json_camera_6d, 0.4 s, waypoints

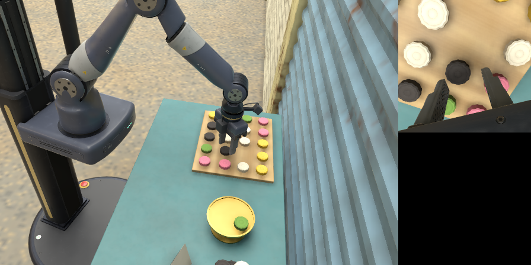R 92 42 1087, -5 75 65, 53 57 -62, 47. Base. Camera 792, 5 -75 -65
{"arm": {"position": [0.092, 0.042, 1.087], "rotation": [0.844, -0.316, 0.434, 0.534, 0.575, -0.620], "gripper": 0.047}, "base": [0.000, 0.000, 0.000]}

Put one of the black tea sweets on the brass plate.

{"arm": {"position": [0.091, 0.038, 1.095], "rotation": [0.847, -0.312, 0.431, 0.529, 0.584, -0.616], "gripper": 0.047}, "base": [0.000, 0.000, 0.000]}
